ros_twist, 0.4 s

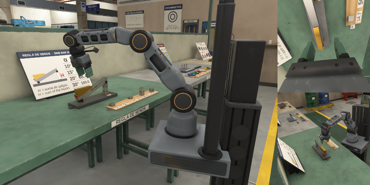R 571 -32 175, -11 -28 -95, -93 37 0, 58. Base. Camera 27 886 363, 25 -93 -27, -96 -26 0

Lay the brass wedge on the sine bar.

twist: {linear: {x: -0.224, y: 0.016, z: 0.045}, angular: {x: 0.42, y: -0.16, z: 0.00}}
gripper: {position: 0.094}
cmd_vel: {linear: {x: 0.000, y: 0.000}, angular: {z: 0.000}}
